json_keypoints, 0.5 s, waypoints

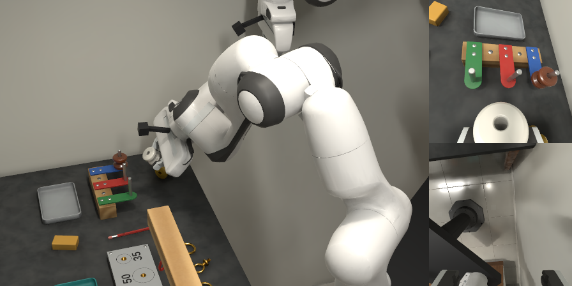R 551 -91 358, 1 2 -100, 71 -70 -1, 80. L 707 218 129, 55 34 -76, 73 -65 23, 39. Camera -302 1414 1153, 48 -70 -53, -82 -57 0
{"right": {"points": [549.7, -94.1, 478.2, 515.7, -56.3, 358.6, 587.1, -126.3, 358.0]}, "left": {"points": [641.5, 176.5, 220.8, 728.6, 198.8, 136.0, 685.6, 237.0, 122.5]}}

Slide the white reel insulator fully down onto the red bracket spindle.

{"right": {"points": [549.7, -94.0, 478.2, 515.7, -56.2, 358.6, 587.1, -126.2, 358.0]}, "left": {"points": [687.9, 179.3, 155.2, 785.0, 239.8, 117.6, 772.6, 255.7, 116.5]}}
